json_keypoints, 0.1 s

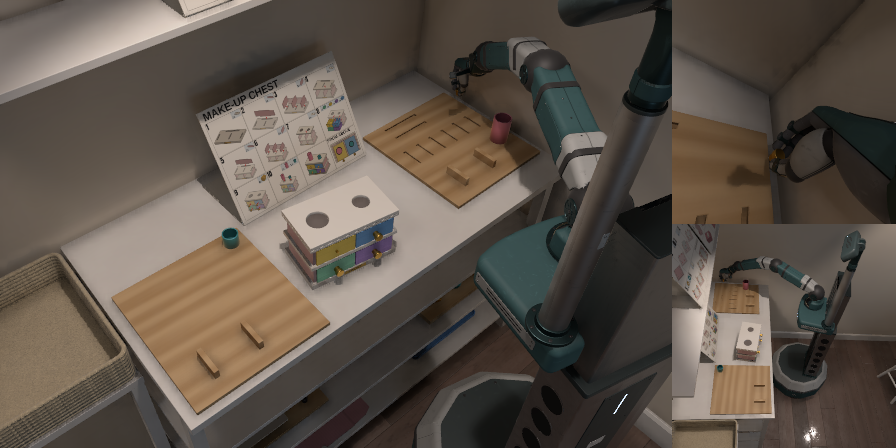R 811 -237 852, 9 -4 -100, 95 -31 10, 11, tips 15 34 124, 25 60 125, 6 60 125. Base. Camera -485 799 1980, 62 -30 -73, -44 -90 0
{"arm": {"points": [799.5, -232.6, 971.9, 796.0, -232.2, 850.9, 825.3, -241.8, 854.0], "thumb": [15.1, 34.1, 123.8], "index": [24.5, 60.1, 125.1], "middle": [5.7, 60.1, 125.1]}, "base": [0.0, 0.0, 0.000]}

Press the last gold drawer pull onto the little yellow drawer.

{"arm": {"points": [793.2, -194.8, 988.4, 797.0, -203.3, 868.4, 816.4, -207.4, 871.0], "thumb": [16.3, 49.0, 118.9], "index": [23.1, 53.6, 123.0], "middle": [5.5, 53.5, 122.6]}}
